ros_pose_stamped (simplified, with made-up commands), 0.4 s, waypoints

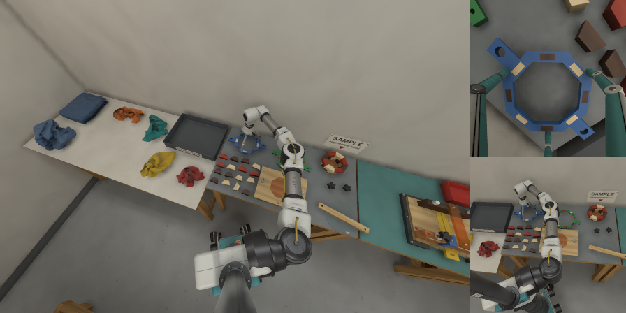R 716 -242 39, 0 0 -100, 18 98 0, 175, tips 0 -96 198, 80 47 200, -85 50 198. Base. Camera 57 -20 1044, 49 -9 -87, -19 -98 0
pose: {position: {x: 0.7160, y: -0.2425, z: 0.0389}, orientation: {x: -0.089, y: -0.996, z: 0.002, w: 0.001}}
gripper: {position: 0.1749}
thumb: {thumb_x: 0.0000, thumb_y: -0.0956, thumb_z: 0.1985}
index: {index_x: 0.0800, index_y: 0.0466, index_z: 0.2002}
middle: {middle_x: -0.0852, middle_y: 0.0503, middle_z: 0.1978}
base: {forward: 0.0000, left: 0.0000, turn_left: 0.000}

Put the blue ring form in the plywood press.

pose: {position: {x: 0.6458, y: -0.2670, z: 0.1453}, orientation: {x: -0.093, y: -0.996, z: -0.003, w: 0.001}}
gripper: {position: 0.1640}
thumb: {thumb_x: 0.0000, thumb_y: -0.0734, thumb_z: 0.2045}
index: {index_x: 0.0507, index_y: 0.0291, index_z: 0.2064}
middle: {middle_x: -0.0543, middle_y: 0.0293, middle_z: 0.2058}
base: {forward: 0.0001, left: 0.0002, turn_left: 0.000}
